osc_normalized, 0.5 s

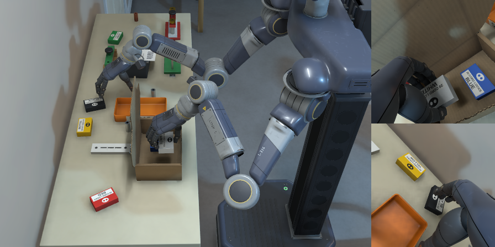R 648 -148 78, -1 0 -100, 97 24 -1, 96, tips 15 -12 123, 21 106 124, 4 106 125, -13 107 122, -28 104 102. L 464 129 112, 0 0 -100, -100 -1 0, 43, tips 15 -16 125, 21 -74 125, 4 -74 126, -12 -73 121, -28 -71 109. Base. Camera 413 1125 1140, -1 -72 -69, -100 1 0

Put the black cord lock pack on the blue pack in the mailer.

[0.514, -0.030, -0.042, 0.004, -0.006, 0.080, -1.00, 0.000, 0.000, 0.000, 0.000, 0.000, 0.000, 0.000, 0.000, 0.000, 0.000, 0.000, 0.000, 0.000, 0.000, 0.000, 0.000, 0.000, 0.000, 0.000, 0.000, 0.000, 0.40, 0.000, 0.000, 0.000, 0.000, 0.000, 0.000, 0.000, 0.000, 0.000, 0.000, 0.000, 0.000, 0.000, 0.000, 0.000, 0.000, 0.000, 0.000]
